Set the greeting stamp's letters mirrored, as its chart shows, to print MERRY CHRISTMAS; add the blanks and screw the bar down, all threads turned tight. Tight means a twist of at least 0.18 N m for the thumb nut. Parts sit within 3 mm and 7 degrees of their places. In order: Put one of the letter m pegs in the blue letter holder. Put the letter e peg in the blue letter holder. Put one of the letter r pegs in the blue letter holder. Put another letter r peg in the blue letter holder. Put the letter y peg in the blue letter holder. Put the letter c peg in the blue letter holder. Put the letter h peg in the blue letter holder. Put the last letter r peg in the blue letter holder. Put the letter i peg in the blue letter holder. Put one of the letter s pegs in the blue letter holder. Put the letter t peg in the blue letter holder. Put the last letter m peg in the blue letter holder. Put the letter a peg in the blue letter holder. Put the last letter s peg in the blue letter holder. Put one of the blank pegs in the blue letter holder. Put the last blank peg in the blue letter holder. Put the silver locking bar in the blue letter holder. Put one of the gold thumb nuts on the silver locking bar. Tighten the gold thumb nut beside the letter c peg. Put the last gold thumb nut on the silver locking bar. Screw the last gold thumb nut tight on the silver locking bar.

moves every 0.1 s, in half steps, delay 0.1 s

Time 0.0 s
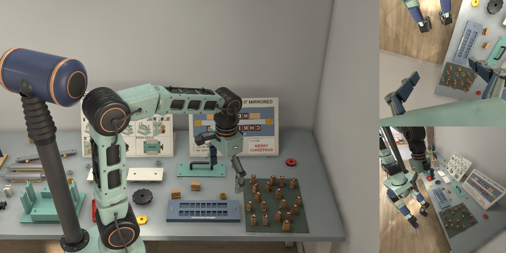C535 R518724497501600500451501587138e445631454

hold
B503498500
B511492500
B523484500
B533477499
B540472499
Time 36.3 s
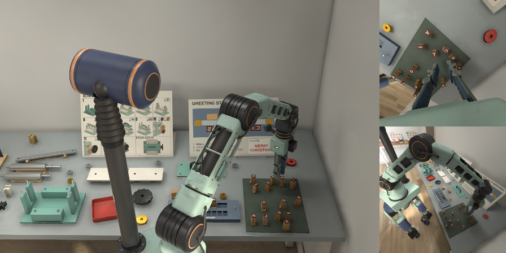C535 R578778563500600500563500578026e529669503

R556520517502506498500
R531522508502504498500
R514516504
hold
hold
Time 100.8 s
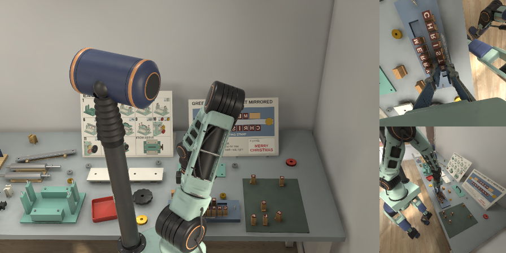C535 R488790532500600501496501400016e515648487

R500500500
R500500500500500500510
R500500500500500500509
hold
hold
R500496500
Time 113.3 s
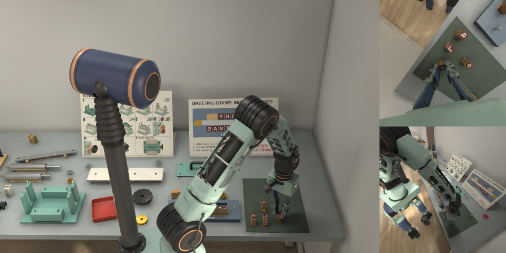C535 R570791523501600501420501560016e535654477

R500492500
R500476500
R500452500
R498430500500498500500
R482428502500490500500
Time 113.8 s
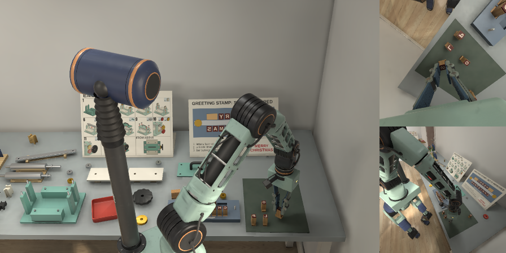C535 R570784523501600501420501560016e533652474

R453442504498478502500
R422462509498462502500
R398480512500442502500
R384492512500426500500
R378498511500414500500
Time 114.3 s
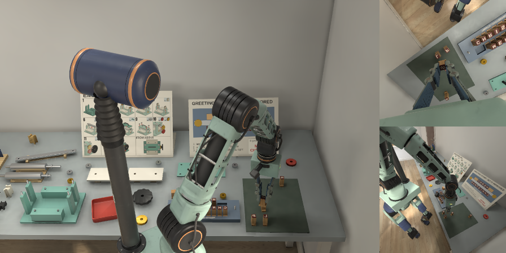C535 R551772525501600501404501528016e521643469

R377500513500406502500
R380500511498400502500
R384500512500400502500
R382500512500400502500e488496501
R380500511500404502500
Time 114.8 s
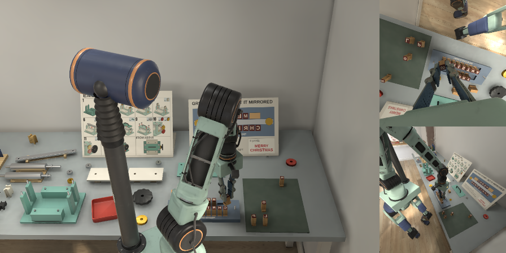C535 R518772528502600501419502441016e511638467

R378500511500406502500
R382502512500418502500
R390506511500432502500
R406512511500450502500
R422520509500464502500
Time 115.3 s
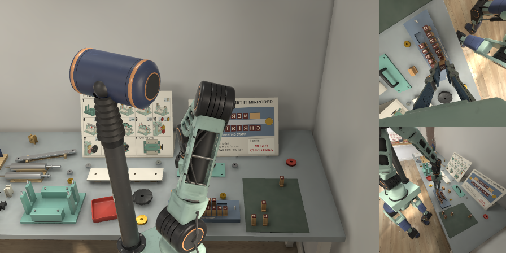C535 R487773531501600501483501402016e508639472

R449534508500480502500
R477554503500492502500
R496556500
R500540498502500500500
R500522500
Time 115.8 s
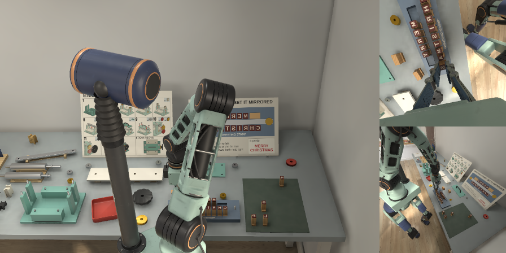C535 R478784532500600500496500400016e508645486

hold
R500500500500500500500
hold
hold
R500502500
R500504500
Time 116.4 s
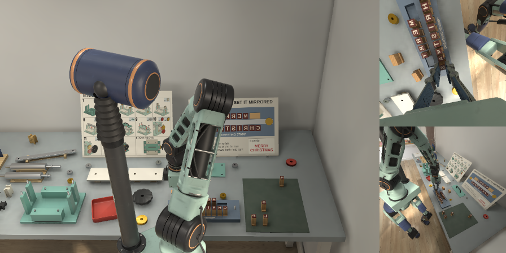C535 R477786532500600501496501400016e508646488

R500508500
R500510500
R500510500
R502510500
R500512498
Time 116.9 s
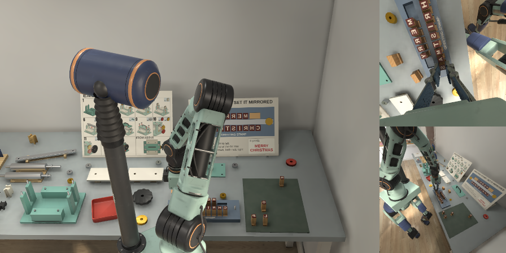C535 R478788532500600501496501400016e508647490

R500510498
R500506498
hold
hold
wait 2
R500500498500500500510
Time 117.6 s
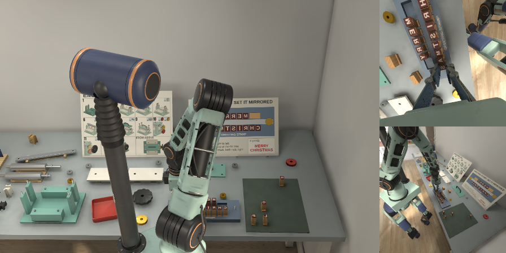C535 R478790532500600501496501400016e508648491

R500500498500500500509
R500500500
hold
R500494502
R500478500
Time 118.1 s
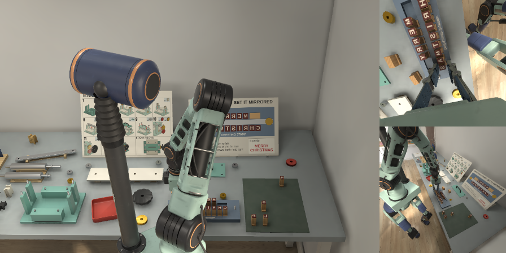C535 R478790532500600501496501400026e508648491

R500466504
R496462518500498500500
R491468541500496500500
R484480579500490500500
R477494602498488500500
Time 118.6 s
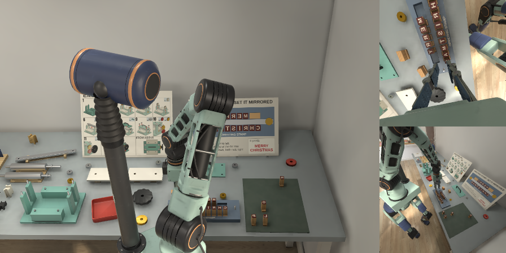C535 R476781538500600502498502400026e508645487

R477508602498488500500
R482516580500490500500
R490520549502494500500
R495520522
R499512506
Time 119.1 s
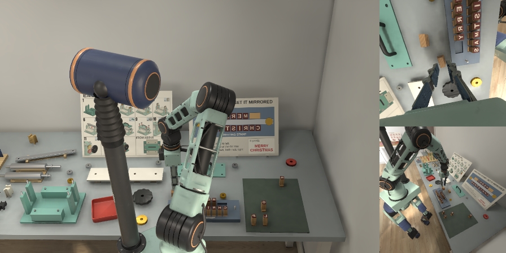C535 R472785559500600500507500400026e510657503

R500504502
R500500500
hold
hold
R500510500500498500500
R500522500
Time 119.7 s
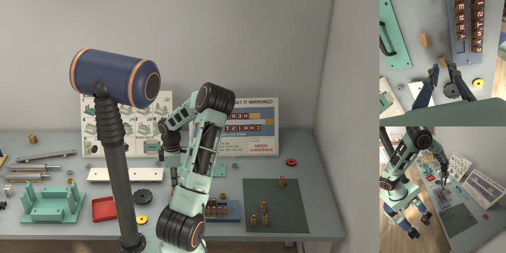C535 R472785559500600501507501400026e510658504

R500532500
R500536500
R500530500
R500520500
R500510500
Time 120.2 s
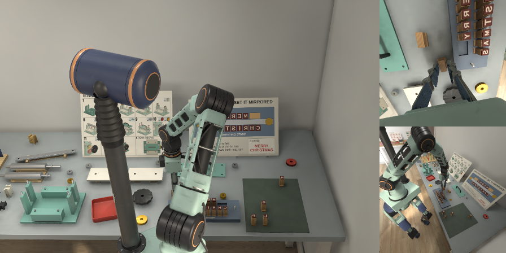C535 R472793559500600501508501400026e509662508

hold
hold
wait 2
R500500500500500500483
hold
hold
